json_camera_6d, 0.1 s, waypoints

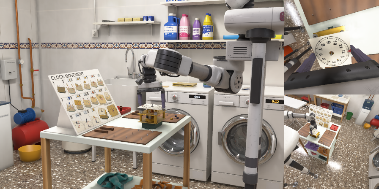R 50 57 1591, 10 99 11, -91 4 42, 109. Base. Camera 403, 0 -99 -16
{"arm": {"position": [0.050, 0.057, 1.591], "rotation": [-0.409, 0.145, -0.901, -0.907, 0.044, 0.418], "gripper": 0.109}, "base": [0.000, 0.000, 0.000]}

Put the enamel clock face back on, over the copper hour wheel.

{"arm": {"position": [0.050, 0.058, 1.591], "rotation": [-0.409, 0.145, -0.901, -0.907, 0.044, 0.419], "gripper": 0.070}, "base": [0.000, 0.000, 0.000]}
